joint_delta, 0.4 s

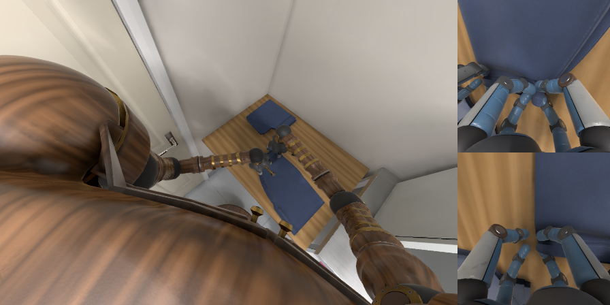R joints 26 39 -85 78 26 -81 -59, 680 -50 21, 20 -10 -97, -37 91 -17, 32, tips 0 -27 178, 22 0 176, 0 25 177, -25 0 177. L joints 67 25 -118 105 11 -73 79, 529 12 23, 33 -16 -93, -88 -41 -24, 9, tips 0 16 172, 8 1 167, 4 -12 169, -13 0 170. Torso joints 567. Base. Camera 92 29 970, 39 20 -90, 46 -89 0

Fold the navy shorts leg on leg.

R506496495504495500501497t500503501i500500502m501499501r503500501 L502500494500498501504491t500485492i484499490m496522486r524500485 B500500500
